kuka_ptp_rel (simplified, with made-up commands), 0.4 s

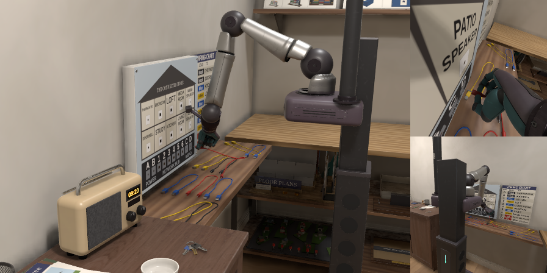R joints 3 66 11 103 79 -49 16, 536 -71 95, 38 -1 -92, -4 -100 0, 1, tips 18 35 106, 19 56 108, 6 45 62, -10 43 56, -22 42 51. Torso joints 865. Base. Camera -117 1757 624, 32 -92 -24, -94 -33 1

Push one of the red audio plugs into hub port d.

PTP_REL {A1 -0.26, A2 1.39, A3 -0.18, A4 -2.14, A5 -0.07, A6 -0.65, A7 2.05}
GRIP(0.0)
